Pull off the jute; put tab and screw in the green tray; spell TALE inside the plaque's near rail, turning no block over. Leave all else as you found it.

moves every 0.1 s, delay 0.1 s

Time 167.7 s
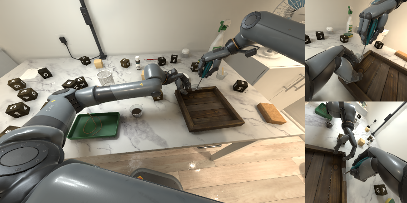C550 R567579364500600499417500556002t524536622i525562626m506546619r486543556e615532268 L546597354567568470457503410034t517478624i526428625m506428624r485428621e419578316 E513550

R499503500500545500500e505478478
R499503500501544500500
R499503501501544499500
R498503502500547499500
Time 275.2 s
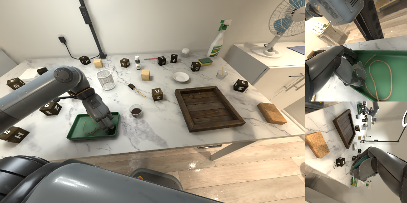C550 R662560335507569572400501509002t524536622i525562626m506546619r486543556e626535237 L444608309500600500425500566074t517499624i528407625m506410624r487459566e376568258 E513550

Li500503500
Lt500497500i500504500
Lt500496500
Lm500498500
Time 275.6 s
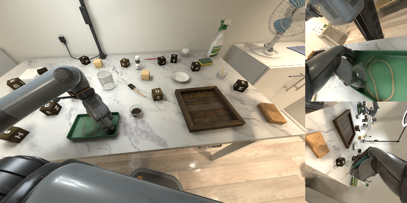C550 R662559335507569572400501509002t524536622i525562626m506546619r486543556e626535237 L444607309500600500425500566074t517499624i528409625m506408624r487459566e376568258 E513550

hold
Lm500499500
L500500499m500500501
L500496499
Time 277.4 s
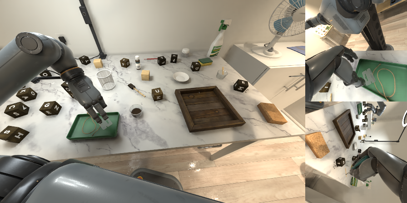C550 R662559335507569572400501509002t524536622i525562626m506546619r486543556e626535237 L445586308500600500425500566070t517497624i528410625m506410625r487459566e376563263 E513550

Lt500513498i501488499m500540461
Lt501511498i501491499m500528458
Lt500507498
hold
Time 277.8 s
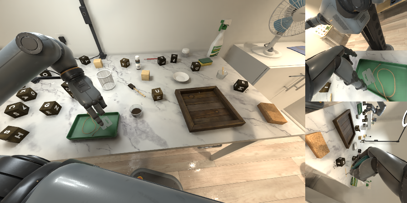C550 R662559335507569572400501509002t524536622i525562626m506546619r486543556e626535237 L445586308500600500425500566070t517512622i529395624m506455581r487459566e376563263 E513550

Lm500500497
Lt500496501i500501500
L504500503t500490502i499506500
L510500508501498500500t500485502i499510500
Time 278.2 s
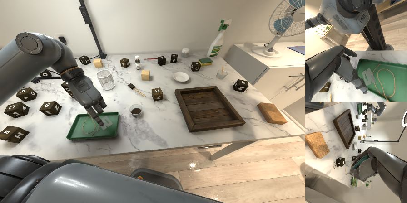C550 R662559335507569572400501509002t524536622i525562626m506546619r486543556e626535237 L445586309500600500425500566067t517511622i529399625m506456575r487459566e376562264 E513550

L520500515502496500500i499510499
L531499522502494499500i499510493e505464523
L537499526502493499500i499512486e509455527
L534500525502492499500t500499496i500507490e510476527
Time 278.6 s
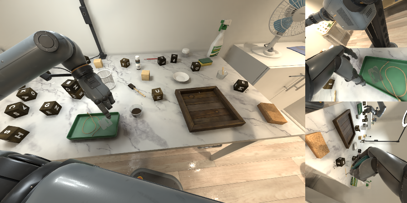C550 R662559335507569572400501509002t524536622i525562626m506546619r486543556e626536237 L455586316500600501421499561045t517497625i527415621m506456575r487459566e378548273 E513550

L530499523502492498500t500494491i500503493e510512530
L529499521502494498500t500490487i500499500e512531533
L532500523502494498500t500488497i499507498m500500499r500500499e516531535
L542500530503491498500t500503501i500501498m500500499r500501500
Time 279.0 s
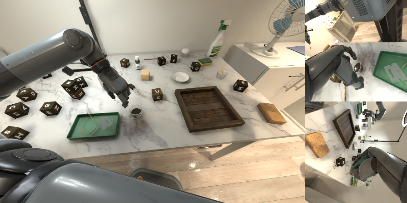C550 R662559335507569572400501509002t524536622i525562626m506546619r486543556e626536237 L469586326500600503415498552034t517488614i527420612m506456575r487459566e384557288 E513550

R501500500500500501500 L551499535504490499500t500500495i500500498m500501500
L555499537504489499500t501493496i500505499m500500499r500500499
L555500538503489498500t500502498i500499500r500500499
L554500538503489498500t500502498i500497501m500500501r500500501
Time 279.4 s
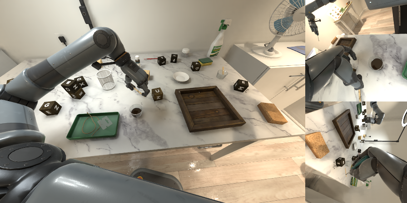C550 R662559335507569572400500509002t524536622i525562626m506546619r486543556e626535237 L487585339500600507409497541029t517485612i527423610m506456574r487460566e395562303 E513550

L554499537504489498500t500503496i501496500m500500501
L554499536504489498500t500500497i500499500
L555499533504488498500
L556499526505485499500
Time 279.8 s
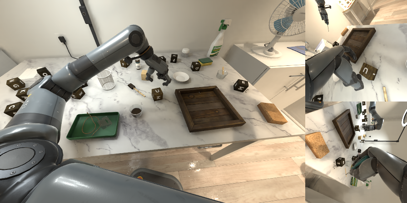C550 R662559335507569572400500509002t524536622i525562626m506546619r486543556e626535237 L510585356500600510403498525032t517487609i527421610m506456575r487460567e415565317 E513550

L557499517506483500500
L558499506507480500500
L560500495507476500500
L561500487508473500500
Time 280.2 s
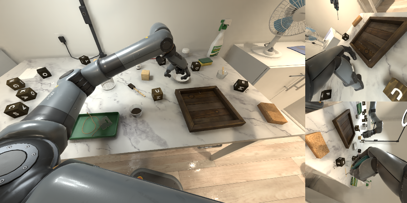C550 R662559335507569572400500509002t524536622i525562626m506546619r486543556e626535237 L534585364496599516400496500032t517487609i527421610m506456575r487460567e434563324 E513550

L558502483508474500500
L548507484506479500500e543494500
L534515488505485500500
L518523494503491500500
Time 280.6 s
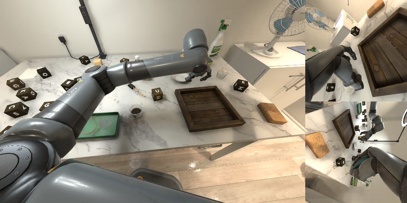C550 R662559335507569572400500509002t524536622i525562626m506546619r486543556e626535237 L558587358487597522407495464032t517487609i527421610m506456575r487460567e454560326 E513550

L506527497
L501521499
L500512499
hold
